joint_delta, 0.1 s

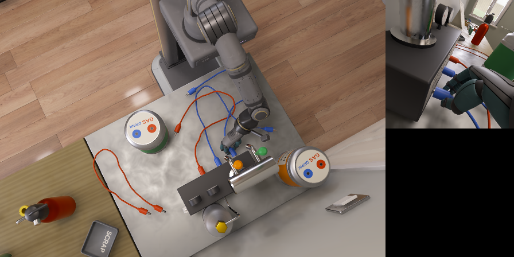R joints 23 40 25 107 98 -53 -17, 525 -122 64, 39 -3 -92, -11 -99 -1, 10, tips 8 27 103, 18 51 106, 4 49 107. Torso joints 548. Base. Camera 553 -295 1146, -15 8 -99, 46 89 0

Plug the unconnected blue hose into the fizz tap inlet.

R490516502474494500497490t510538479i498471485m500482491 B500500500
